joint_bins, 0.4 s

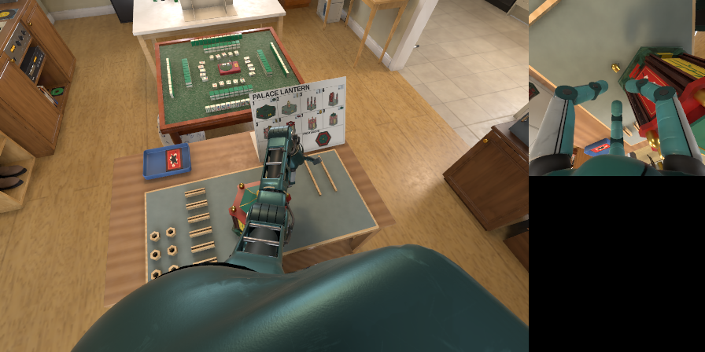R joints 46 36 59 -18 -71 -144, 423 -387 143, -5 16 -99, -17 97 17, 31, tips 0 -24 152, 21 12 153, -21 12 152. Torso joints 812. Base. Head -37 57. Camera 86 -43 893, 43 -33 -84, -60 -80 0

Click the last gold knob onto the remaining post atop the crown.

129 131 115 131 137 124 54 128 128 128 128 128 128 128 128 128 128 128 128 128 128 128
